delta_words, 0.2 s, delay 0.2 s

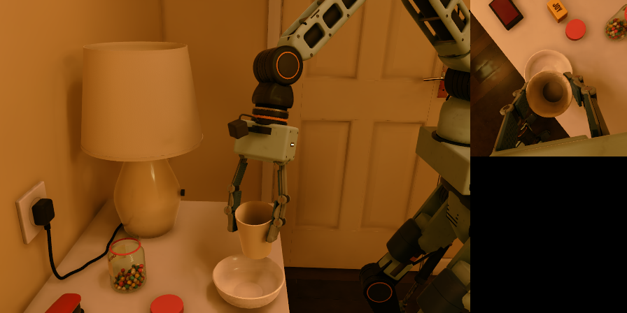R 36 362 611, -14 95 -28, -89 0 45, 66. Camera 1296, 0 35 93, 100 -1 0

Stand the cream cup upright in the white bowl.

R left 10 down 9 near 24 tipnear 8 cw 13 tipleft 5 close 10
